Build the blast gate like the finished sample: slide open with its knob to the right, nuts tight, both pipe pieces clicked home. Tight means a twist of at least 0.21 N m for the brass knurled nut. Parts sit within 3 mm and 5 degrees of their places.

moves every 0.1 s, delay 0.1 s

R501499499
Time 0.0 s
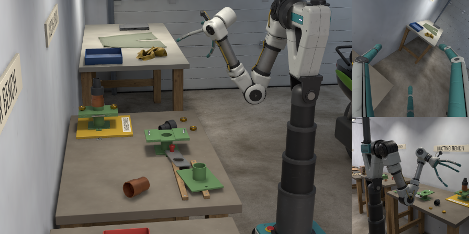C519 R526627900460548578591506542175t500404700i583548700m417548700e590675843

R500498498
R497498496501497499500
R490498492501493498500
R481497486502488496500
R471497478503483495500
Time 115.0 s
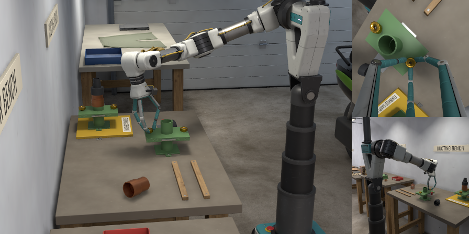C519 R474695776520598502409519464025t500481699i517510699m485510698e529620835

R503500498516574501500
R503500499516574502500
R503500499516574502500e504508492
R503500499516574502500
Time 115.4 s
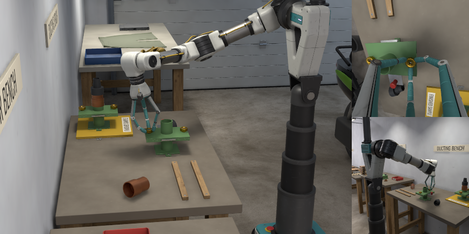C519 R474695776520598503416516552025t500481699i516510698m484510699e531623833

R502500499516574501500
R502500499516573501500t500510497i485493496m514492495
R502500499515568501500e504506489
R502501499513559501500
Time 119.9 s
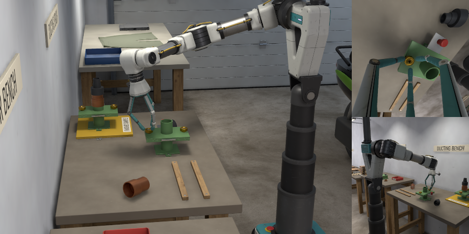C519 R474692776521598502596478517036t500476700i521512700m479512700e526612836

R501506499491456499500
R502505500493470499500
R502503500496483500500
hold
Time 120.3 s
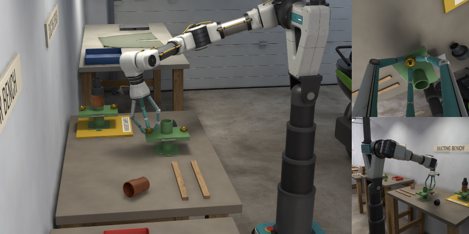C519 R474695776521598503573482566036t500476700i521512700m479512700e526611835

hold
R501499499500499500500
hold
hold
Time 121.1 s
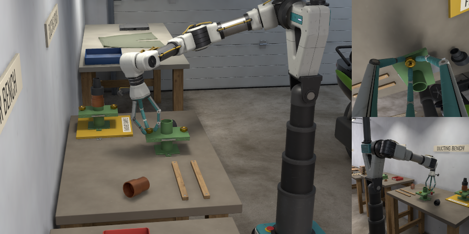C519 R474695776521598503568483572034t500476700i521512700m479512700e526612835

R503499500506526501500t500503499i497498499m504498499
R502499500509543501500t500507497i492495497m508495497
R502499500512558501500t500511496i487494495m511493495e500502498
R502499500514568502500t500509497i491496497m508494497
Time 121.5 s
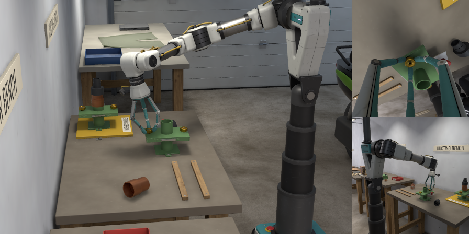C519 R474695776521598503579481558027t500479700i518510700m484510700e527612836

R502499500516572502500m507494497
R502498500516573502500t500510497i489494496m508492496
R502499500516574502500t500511497i488493496m509491496
R502499501516574502500t500513497i487492495m511490496e501504498
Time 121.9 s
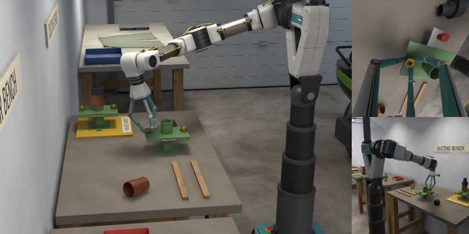C519 R474695775521598502596480480025t500480699i516510699m485510699e527614836

R502498501516575502500m510491496
R502498501516575501500
R502499501516575501500t500512496i487491495
R503499501516575501500
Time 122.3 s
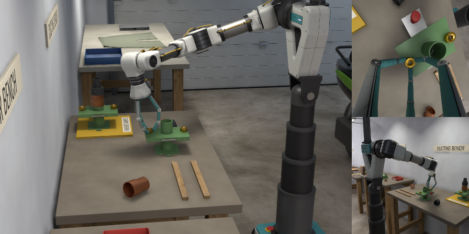C519 R474695775520598501551490415024t500480699i516510699m485510698e528615836

R503499501517574501500m510489497e503505495
R503499501517574501500
R503499500517574501500
R503500500516575501500
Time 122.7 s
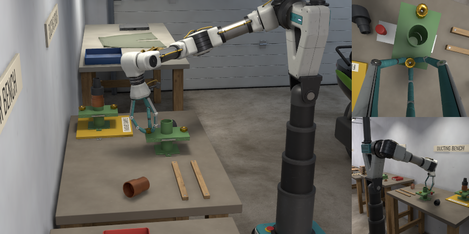C519 R474695775520598501484504401024t500481699i516510699m485510698e528618836

R503500500516575502500e503506495
R504500501516575502500m509487497
R504500500516575501500
R504500500516575501500
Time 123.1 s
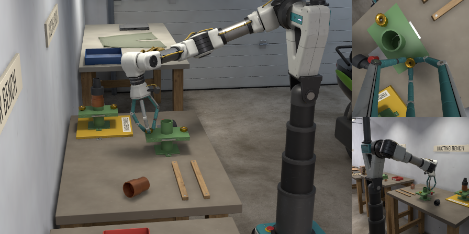C519 R473695775519598502413518454024t500481699i515509699m485510698e529620835

R504500500516574501500
R504500500516574501500e503507490
R504500500516574501500e503507490
R504500500516575501500t500512496i489491496e503507490
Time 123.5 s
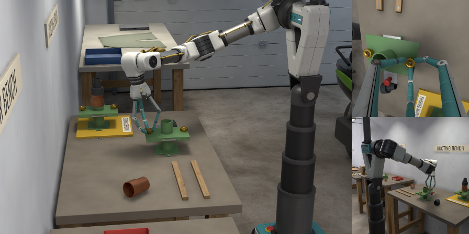C519 R473695775519598502405518524024t500481699i515510698m484510699e531623833

R504500500516575501500e504508489
R504500500516575501500e505509489
R504500499516573501500e505508488
R504501499514567501500
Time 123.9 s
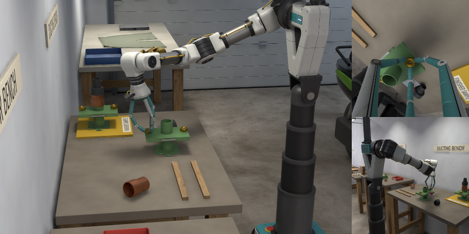C519 R473695776520598503452507588024t500481699i515510698m484509699e532625831

R503501499513558501500
R503501499510544501500t500511497i489492497m511487495
R503501499507531500500
R503501499504518500500
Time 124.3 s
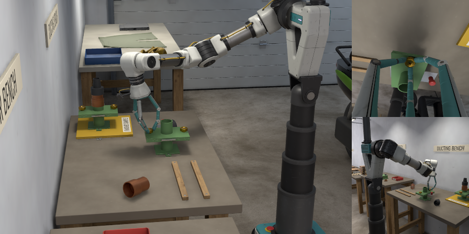C519 R474695776520598503526492596024t500481698i515510698m484509700e533628828

hold
hold
hold
hold
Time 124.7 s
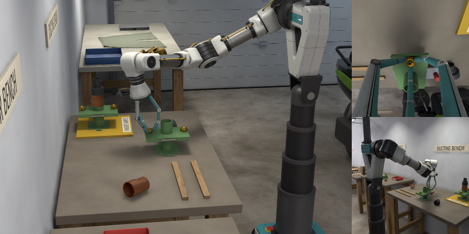C519 R474695776520598502541489591024t500481698i516510698m484509700e534629828

R502500499500498499500t500508498i492494497m509490495
R502499499500495499500t500503499i497498499m503497498
R501496499498487499500t500499500i501500500m499500500
R502494499496477499500t500499500i501500500m499501500
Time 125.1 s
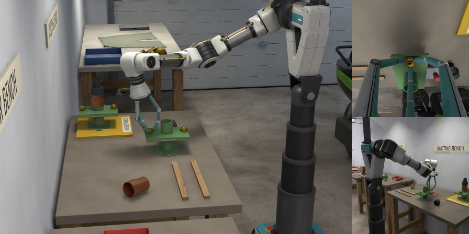C519 R474695776521598503539489591026t500480698i516510698m483510700e534629828

R502490499492459499500t500498500i502500500m498501500
R502489499488443498500t500498500i502500500m498501500e492486508
R501491499485431498500e492485509
R501494499484425498500m499501500e492485509
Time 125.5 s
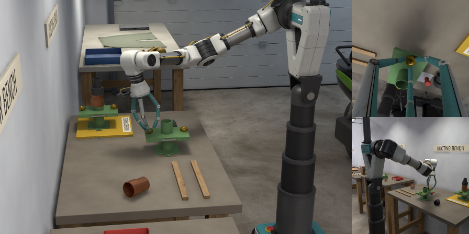C519 R474693776521598503496497600031t500477698i519511699m481511700e533627829

R501497499484423498500i501501500m497502499e494487508
R502498500484422498500t500499501i502501501m498501500
R502498500484422498500
R502499500484422497500
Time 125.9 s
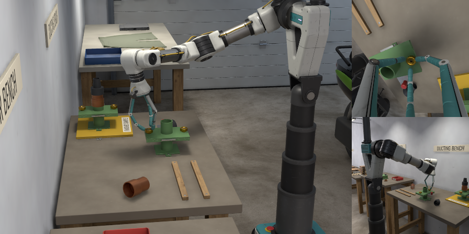C519 R474692776520598503424513563035t500476699i520512699m479512700e531623832

R502499500484422497500
R501498499483422497500e495488504
R501498499483422497500
R501498499483422498500
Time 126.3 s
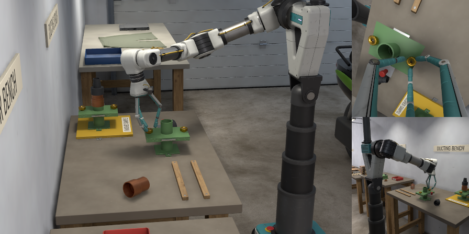C519 R474692776520598503402520493036t500476699i521512700m479512700e529620834

R501499499483423498500
R502499500484422498500
R501499500484422498500e497490501
R501499500484422498500
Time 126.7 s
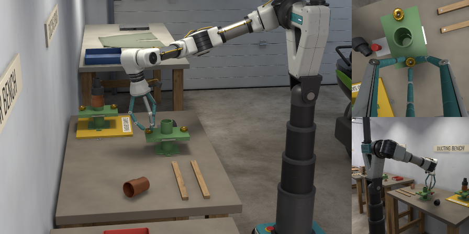C519 R474692776520598502450512414036t500476699i521512700m479512700e528617835

R501498499484422498500
R502499499484422498500
R502501499483422498500
R501504500484424498500
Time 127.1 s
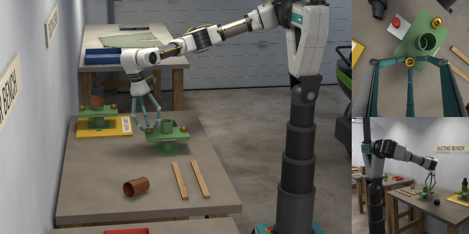C519 R474692776521598502531495405036t500476699i521512700m479512700e528615836

R501506500485431498500e498495497
R501507499488440498500
R501506499491455499500
R502505499493469500500
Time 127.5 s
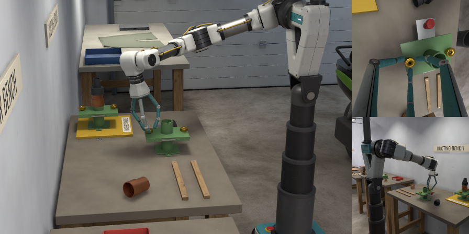C519 R474694776521598502583483446036t500476699i521512700m479512700e527614836

R502503500496482500500
R502501500
hold
hold
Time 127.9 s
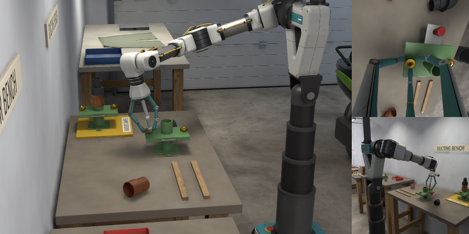C519 R474696776521598502594480472036t500476699i521512700m479512700e527614835

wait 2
R502499500501502500500t500503500i497498500m503498500
R503499499501506500500t500505500i496497500m505497500
R503499499503515500500t500505500i496497500m505497500
R503499499505526501500t500503499i496498499m504498498
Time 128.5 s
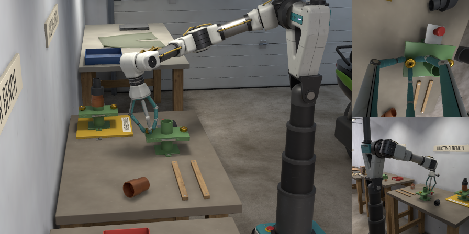C519 R474696776521598502594480472032t500478699i519511700m480511700e527614835

R502499500509542501500t500507498i491496497m508495497
R502499500512556502500t500511496i486493495m512492495
R502498500514565502500e501503499
R502498500515570502500t500511497m512491496
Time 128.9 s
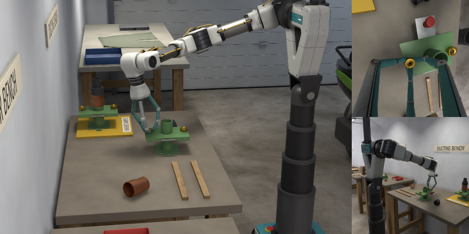C519 R474696776521598502576485437026t500480699i516510699m484510699e528615836

R502498500515571502500i488492495m512490495
R502498500515572502500t500511496i487492495
R502498500516572502500m512489495
R502498501516572501500m511488496e502505495
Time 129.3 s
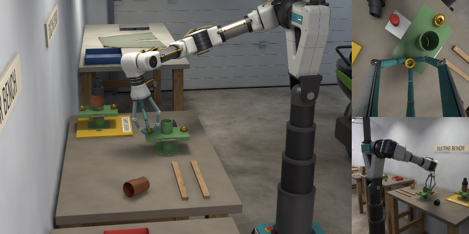C519 R474696775520598501512499401025t500480699i516509699m485511698e528617836

R502498501516572501500
R503499501515572502500
R503499501515572502500
R503499501516572502500t500511497i487493495m511486495e503506494
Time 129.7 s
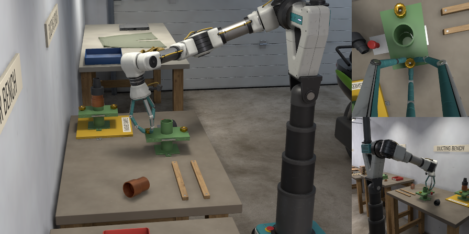C519 R474696775520598502439514422025t500481698i516509699m485511699e529619835

R503499501516572501500
R503499501515571502500
R505500501511566506500i487493496m510485495
R506500501508558511500
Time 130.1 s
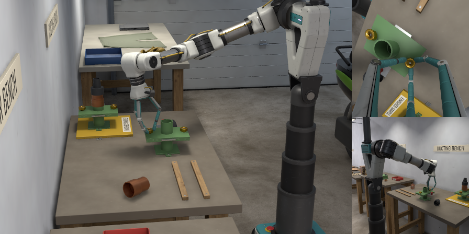C519 R474696775519598502402520490025t500481699i515509698m484511699e530621834

R507500501505544512500e509517521
R506500501503531510500
R505501501502518506500
Ri487494496m511484495
